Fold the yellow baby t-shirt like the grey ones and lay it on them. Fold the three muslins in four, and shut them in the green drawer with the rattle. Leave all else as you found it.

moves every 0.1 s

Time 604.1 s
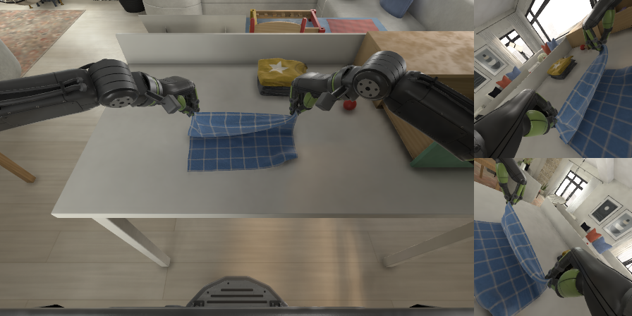C554 R542599363490598514442482580000t513543624i522548625m504550627r487547622l472549609e616568286 L472599360514598515451520415000t514447622i523446627m503451626r488453622l472451609e389548291 E500554

R503509486498500499500 L503510483499499502500
R503510486 L503510484
R503511486499500499500 L503510484499499501500e499503499
R502511486498500499500 L503511484499499502500e500504500
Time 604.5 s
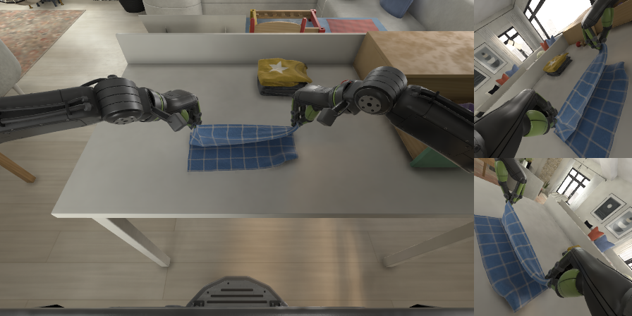C554 R543604357491599512442485580000t513543624i522548625m504550627r487547622l472549609e619570283 L474604354511598514452518414000t514447622i523446627m503451626r488453622l472451609e388550291 E500554

R502511487498500499500 L503512485499499502500e501505501
R503512487499500498500e505500494 L503512485e500506500
R502513487 L502512485499499501500
R502512488499500499500 L502513485499499502500
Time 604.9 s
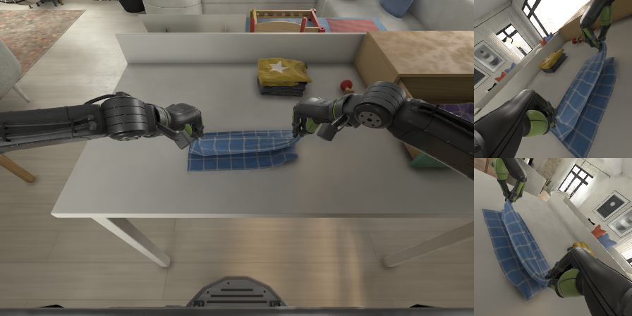C554 R544609352493599511442487580000t513543624i522548625m504550627r487547622l472549609e621569280 L475609348509599513452516413000t514447622i523446627m503451626r488453622l472451609e388552290 E500554

R502514488498500499500 L502514486
R502514489 L502514487500499501500
R501512490 L501512489500499501500
R501509492499500499500 L501509491
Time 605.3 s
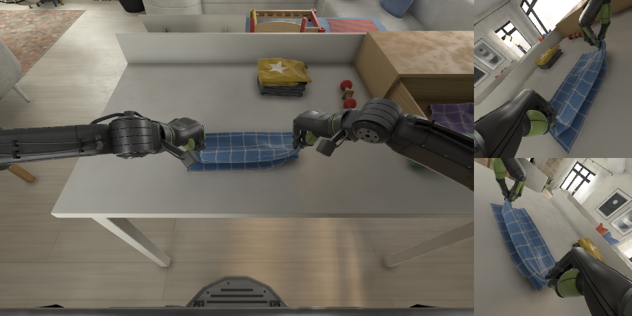C554 R545616347494599509441489580000t513543624i522548625m504550627r487547622l472549609e622571277 L476615342507599512453514413000t514447622i523446627m503451626r488453622l472451609e389556290 E500554

R501505495 L500506494
R500502497
hold
hold
hold
